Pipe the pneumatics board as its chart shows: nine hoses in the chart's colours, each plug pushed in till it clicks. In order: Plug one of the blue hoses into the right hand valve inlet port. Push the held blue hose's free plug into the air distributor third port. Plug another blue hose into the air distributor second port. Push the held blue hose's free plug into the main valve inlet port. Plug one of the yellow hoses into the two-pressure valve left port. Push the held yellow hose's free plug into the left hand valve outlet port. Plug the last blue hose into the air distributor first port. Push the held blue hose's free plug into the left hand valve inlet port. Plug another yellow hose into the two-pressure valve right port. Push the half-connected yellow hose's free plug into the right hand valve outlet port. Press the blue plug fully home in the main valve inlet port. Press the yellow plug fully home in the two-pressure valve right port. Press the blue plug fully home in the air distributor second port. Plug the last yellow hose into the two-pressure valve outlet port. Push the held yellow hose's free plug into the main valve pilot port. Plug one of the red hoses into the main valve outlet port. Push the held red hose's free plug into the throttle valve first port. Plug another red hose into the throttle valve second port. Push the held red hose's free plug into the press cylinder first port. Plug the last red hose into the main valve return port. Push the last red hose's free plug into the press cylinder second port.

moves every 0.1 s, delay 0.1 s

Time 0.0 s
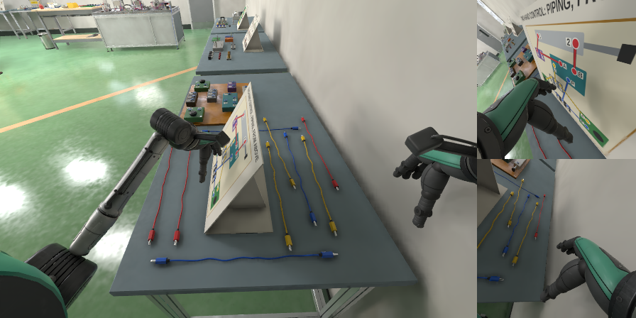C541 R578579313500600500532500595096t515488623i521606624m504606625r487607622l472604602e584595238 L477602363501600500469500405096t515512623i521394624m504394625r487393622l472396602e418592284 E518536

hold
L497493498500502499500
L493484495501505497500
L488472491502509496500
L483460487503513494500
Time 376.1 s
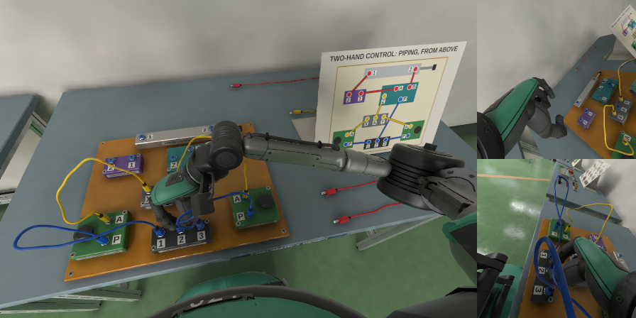C554 R468608288499596472400501507005t515534624i524553625m507555625r490540566l479539559e577574298 L403546314526595517465526410025t517481607i516426607m506456574r490460566l479461560e373529204 E489549

Rr500500497l501500497
Rl500501498
R500502500r499501498
R501505500
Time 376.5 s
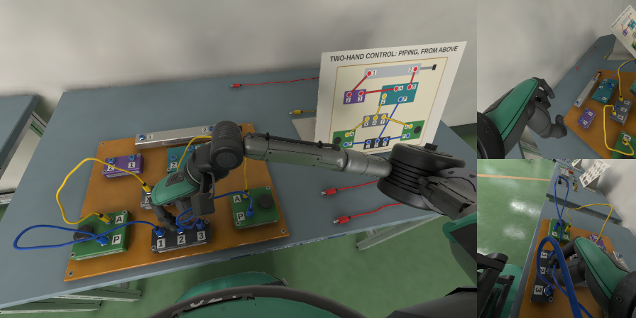C554 R468608288499596472400501507003t515535624i524552626m506554625r491540562l479539556e577574298 L403546314526595517465526410025t517481607i516426607m506456574r490460566l479461560e373529204 E489549

R502509500
R502512500
R501512500
hold
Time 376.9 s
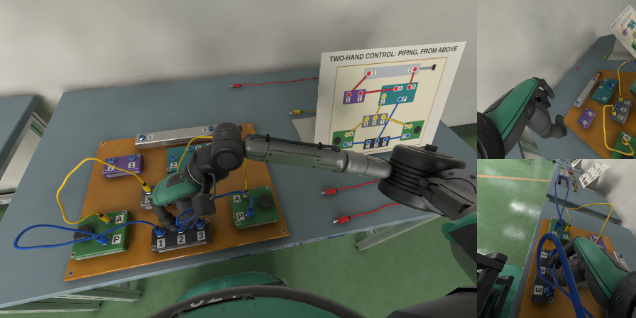C554 R468608288498596472400500507003t515535624i524552626m506554625r490541561l479540555e577574298 L403546314526595517465526410025t517481607i516426607m506456574r490460566l479461560e373529204 E489549

hold
R502506500m500498499
R502502500t500502499i500502500m501503500r500500501l500500501
R502501499t500494500i500511500m501510500r500500502l500500502
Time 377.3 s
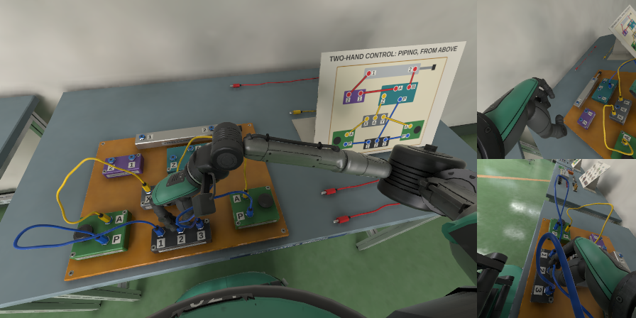C554 R468608288498596472400500507003t515535624i524552626m506554625r490541561l479540555e577574298 L403546314526595517465526410025t517481607i516426607m506456574r490460566l479461560e373529204 E489549

Rt500490501i501513501m501514501r500499503
Rt500489501i501515500m500512501r500499503l500500502
R500500500t500491500i499510499r500500502l500500502
Rt500493500i499504499r500500502
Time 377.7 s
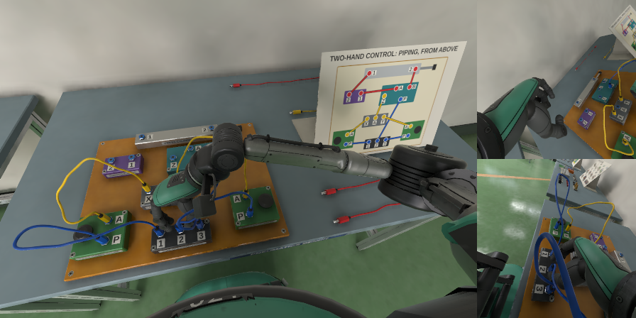C554 R468609287499596472400501507026t515527624i525566626m506568626r490540564l478540558e577574297 L403546314526595517465526410025t517481607i516426607m506456574r490460566l479461560e373529204 E489549

hold
Rr500500501l501499501
hold
Rt500499500
hold
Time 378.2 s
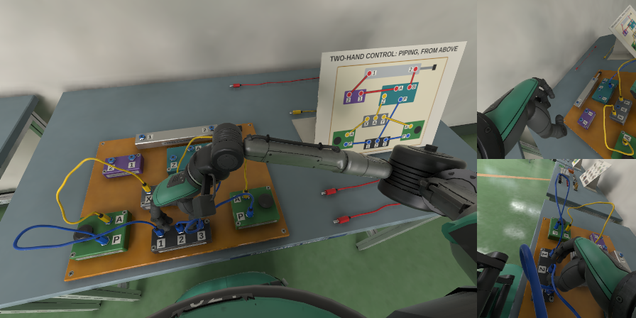C554 R468609287499596472400501507032t515522624i524569625m506569626r490540566l479539559e577574297 L403546314526595517465526410025t517481607i516426607m506456574r490460566l479461560e373529204 E489549

R500499502t501500500
R499498505
R498496508t501501500
R498495512t500501501
R496494513t500502501
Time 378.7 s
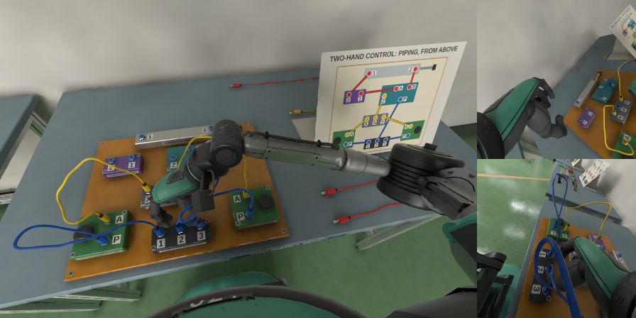C554 R468608289499596472400501507031t516523624i524569625m506569626r490540566l479539560e576573298 L403546314526595517465526410025t517481607i516426607m506456574r490460566l479461560e373529204 E489549

R494492512
R492491511
R490491509t499501499
R488490508
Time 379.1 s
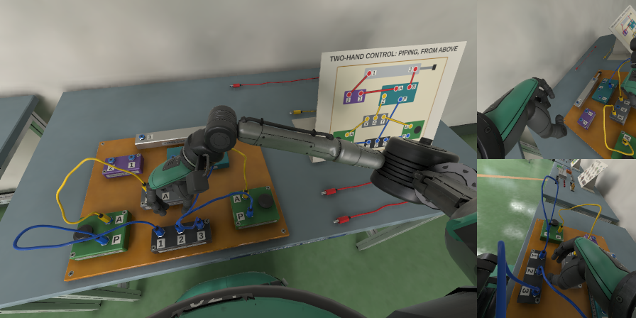C554 R465605295499596472400501507030t516524625i524569625m506569626r490540566l479539560e573572300 L403546314526595517465526410025t517481607i516426607m506456574r490460566l479461560e373529204 E489549

R488489507
R489488507
R491486506
R493482503
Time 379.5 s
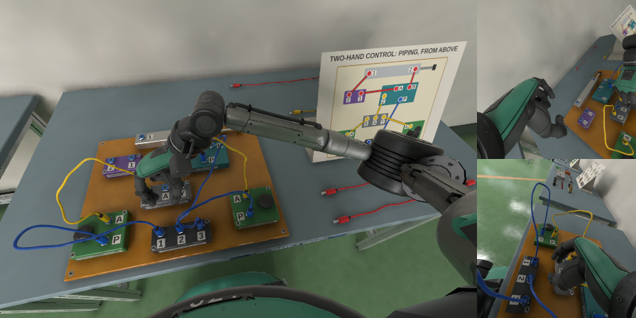C554 R460600298499596472400501507029t515525624i524569625m506569626r490540566l479539560e568570303 L403546314526595517465525410025t517481607i516426607m506456574r490460566l479461560e373529204 E489549

R495479502
R496480501
R497485501
R498491501
